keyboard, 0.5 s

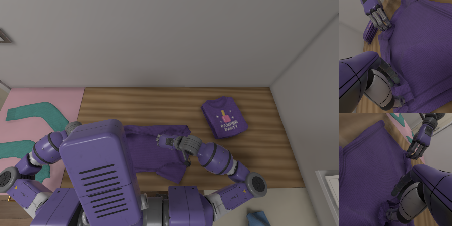R 7 862 262, -1 95 31, -99 -6 16, 29, tips 15 25 125, 21 69 125, 4 69 125, -13 69 122. L -274 865 316, -1 94 35, -100 2 -7, 29, tips 15 -25 124, 21 -69 126, 4 -69 126, -13 -69 122. Base. Camera 903, 3 89 46, 100 -3 0

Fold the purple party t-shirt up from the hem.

R> d6 r34 s3 k8 e5 j1 z4 thumb 0 -2 0 middle 0 2 0 ring 0 2 0 L> a3 r31 s11 k8 q4 l1 z4 thumb 0 3 0 index 0 -3 0 middle 0 -3 0 ring 0 -3 0
